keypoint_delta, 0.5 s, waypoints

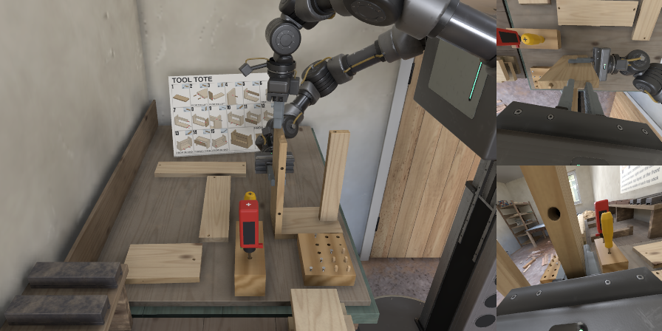R 85 566 881, 5 0 -100, -100 1 -5, 18. L 80 403 905, 0 100 0, 19 0 98, 20. Base. Camera 741, 0 51 86, 100 -1 0

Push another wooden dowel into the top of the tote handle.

R500500500482500499517501501 L570497466500499505498499496
